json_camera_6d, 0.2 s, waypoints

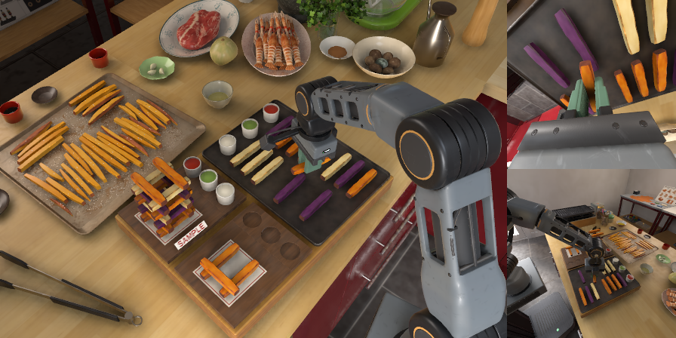R 123 -15 1064, 0 63 78, -45 -70 56, 14. Camera 930, -1 -63 -78
{"arm": {"position": [0.123, -0.015, 1.064], "rotation": [-0.893, 0.351, -0.280, -0.449, -0.695, 0.561], "gripper": 0.014}}

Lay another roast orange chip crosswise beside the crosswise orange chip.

{"arm": {"position": [0.083, 0.025, 1.018], "rotation": [-0.989, 0.113, -0.091, -0.145, -0.767, 0.624], "gripper": 0.012}}
